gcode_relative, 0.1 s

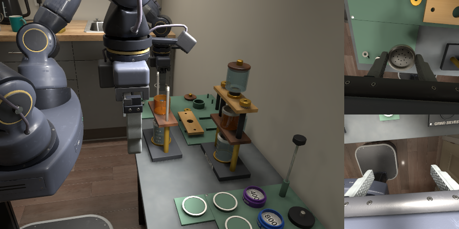R 303 -321 272, 0 0 -100, 0 -100 0, 110. L 464 235 119, 0 0 -100, -1 -100 0, 53. Base. Camera 276 -710 503, 22 86 -47, 97 -22 4

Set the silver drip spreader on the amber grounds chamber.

T2 G91 G1 X3.9 Y-15.4 Z17.8 A0.0 B0.0 C0.0 S47.2
